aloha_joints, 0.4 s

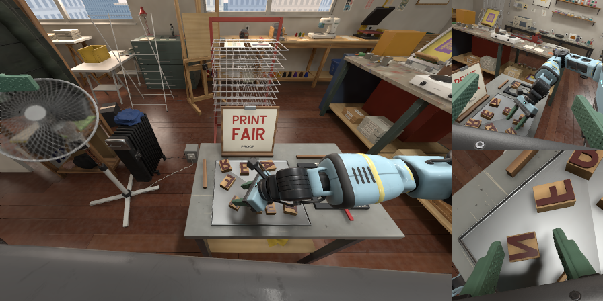R joints 97 39 -108 126 -131 44 41, 386 -30 69, 28 54 -79, 89 -46 0, 58. L joints 37 46 41 132 -53 83 -7, 275 291 456, 36 -93 -7, -93 -36 -1, 110. Torso joints 496. Base. Camera 124 5 543, 71 4 -71, 6 -100 0
[0.654, 0.800, 0.717, 2.311, -0.933, 1.442, -0.114, 1.00, 1.687, 0.674, -1.882, 2.193, -2.292, 0.764, 0.708, 0.53, 0.496, 0.000, 0.000, 0.000]

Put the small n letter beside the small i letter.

[0.653, 0.799, 0.718, 2.311, -0.933, 1.443, -0.115, 1.00, 1.631, 0.636, -1.865, 2.184, -2.369, 0.795, 0.771, 0.53, 0.496, 0.000, 0.000, 0.000]
